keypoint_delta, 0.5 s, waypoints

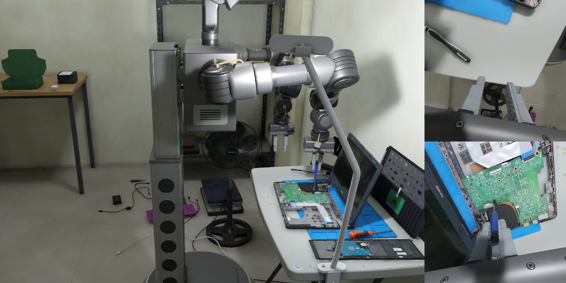R 416 668 1462, 1 100 8, -100 0 10, 11. L 309 688 1701, 0 100 0, -100 0 -8, 33. Base. Camera 803, 0 36 93, 100 -1 0

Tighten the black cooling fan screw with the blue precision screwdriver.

R510505505458501510499501470 L500500500 B500500500
